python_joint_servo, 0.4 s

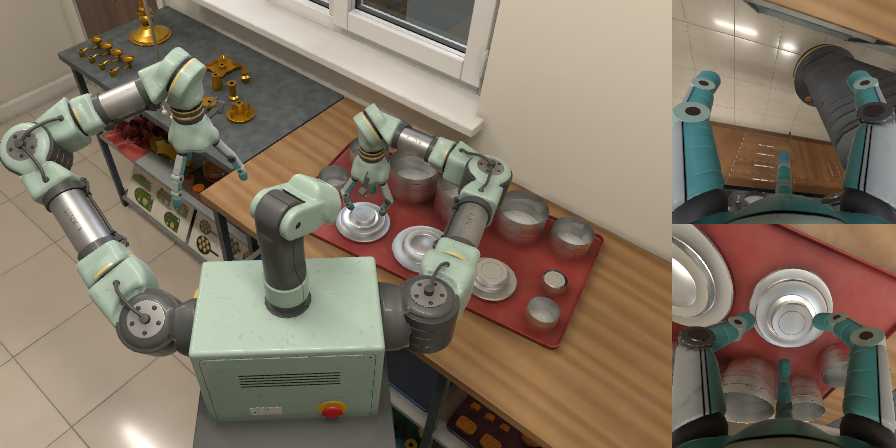R joints 86 32 -84 88 -131 114 154, 550 -174 893, -1 0 -100, 73 69 0, 74, tips 0 -45 147, 39 23 146, -39 23 147. L joints 117 41 -85 109 -110 132 -65, 413 187 1116, 0 0 -100, 0 -100 0, 142, tips 0 82 147, 71 -41 147, -71 -41 147. Torso joints 309. Base. Camera -486 -50 1919, 68 -3 -73, -4 -100 0
right.servo_j([1.508, 0.565, -1.473, 1.539, -2.282, 1.996, 2.692])
right.gripper.move(0.074)
right.move_thumb(0.000, -0.045, 0.147)
right.move_index(0.039, 0.023, 0.146)
right.move_middle(-0.039, 0.023, 0.147)
left.servo_j([2.047, 0.712, -1.475, 1.899, -1.927, 2.298, -1.142])
left.gripper.move(0.142)
left.move_thumb(0.000, 0.082, 0.147)
left.move_index(0.071, -0.041, 0.147)
left.move_middle(-0.071, -0.041, 0.147)
torso.move(0.309)
base.move(0.000, 0.000, 0.000)

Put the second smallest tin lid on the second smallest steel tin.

right.servo_j([1.494, 0.535, -1.470, 1.515, -2.296, 1.981, 2.714])
right.move_thumb(0.000, -0.045, 0.146)
left.servo_j([2.045, 0.713, -1.475, 1.901, -1.927, 2.297, -1.140])
